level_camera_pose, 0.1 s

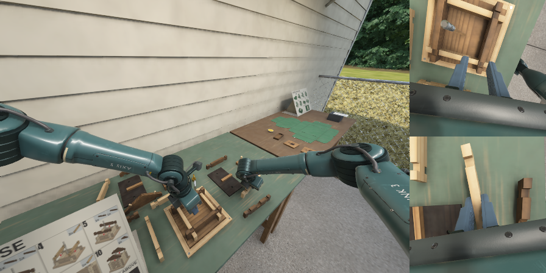R 233 551 476, 35 87 35, 71 0 -71, 13. L -46 448 293, 19 97 16, 65 0 -76, 32. Base. Head -7 30. Camera 600, 0 50 87, 100 0 0
R558638369535587535571500429013 L488612323519597516565500424032 B500500500 E500500

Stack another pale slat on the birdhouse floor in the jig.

R548631365525587543587500450000 L477604327519596520573500432032
